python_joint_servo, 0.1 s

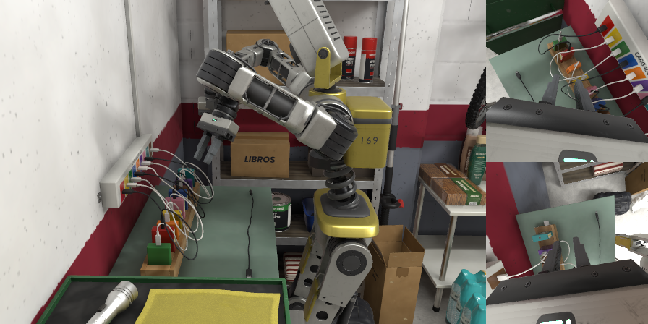R joints 126 51 -119 118 100 -91 -35, 386 -255 261, 4 -23 -97, -100 -10 -2, 24. L joints 121 8 -107 113 94 -99 -30, 380 67 279, 40 45 -80, 78 -63 3, 30. Torso joints 465. Base. Camera 197 1208 703, 6 -93 -35, -100 -6 0
right.servo_j([2.192, 0.894, -2.079, 2.063, 1.753, -1.581, -0.611])
right.gripper.move(0.024)
left.servo_j([2.108, 0.134, -1.870, 1.978, 1.649, -1.730, -0.521])
left.gripper.move(0.030)
torso.move(0.465)
base.move(0.000, 0.000, 0.000)

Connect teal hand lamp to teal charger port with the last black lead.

right.servo_j([2.183, 0.819, -2.128, 2.186, 1.675, -1.614, -0.452])
left.servo_j([2.126, 0.132, -1.947, 2.069, 1.745, -1.701, -0.308])
